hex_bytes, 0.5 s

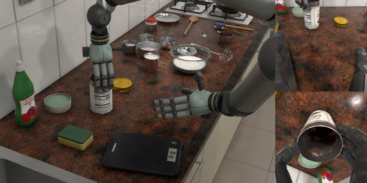R -114 634 1163, 0 100 0, 32 0 -95, 72, tips 0 -47 145, 23 35 146, 0 42 146, -23 35 146. L 123 631 1042, -75 32 59, 62 1 78, 126, tips 0 76 145, 23 -74 147, 0 -74 147, -23 -74 147. Camera 1657, 1 50 87, 100 -2 0

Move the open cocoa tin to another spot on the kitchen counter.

82782F7808008008008E780082F7F18007B17F28007B37F38007B87F18007FF800800800800000800800800800800800800800800800800800
